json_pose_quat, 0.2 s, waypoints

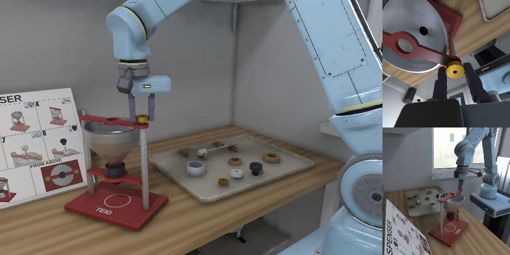R 501 206 254, 0 0 -100, -42 -91 0, 29. Base. Camera -119 508 441, 77 -57 -30, -59 -81 1
{"arm": {"position": [0.501, 0.206, 0.254], "rotation": [0.002, -0.977, 0.212, -0.002], "gripper": 0.029}, "base": [0.000, 0.000, 0.000]}

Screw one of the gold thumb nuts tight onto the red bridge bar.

{"arm": {"position": [0.507, 0.201, 0.252], "rotation": [0.001, -0.902, 0.432, -0.002], "gripper": 0.000}}
